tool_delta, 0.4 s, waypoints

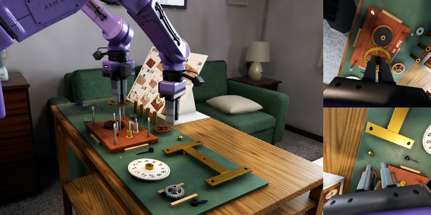R 42 293 834, 0 100 0, -46 0 -89, 22. L -133 241 866, 0 100 0, 67 0 74, 13. Base. Camera 1179, 1 30 95, 100 -3 0

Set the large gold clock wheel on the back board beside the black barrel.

R500500500 L500500526500500500487 B500500500
